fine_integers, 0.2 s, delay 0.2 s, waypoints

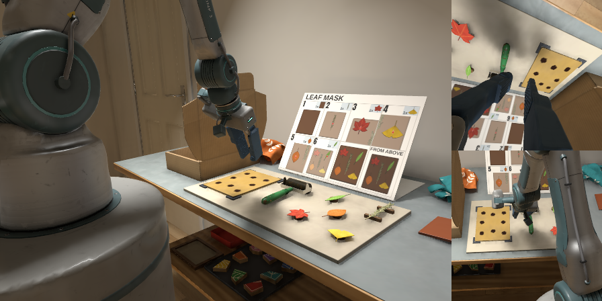R 555 -11 947, 46 -1 -89, 23 97 11, 28. Base. Camera -199 -444 1176, 81 54 -25, 54 -84 -6
55530,-1064,94744,3483,26399,723,2762,0,0,0

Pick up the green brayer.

59620,-6628,90677,4370,23580,243,2761,34,82,0
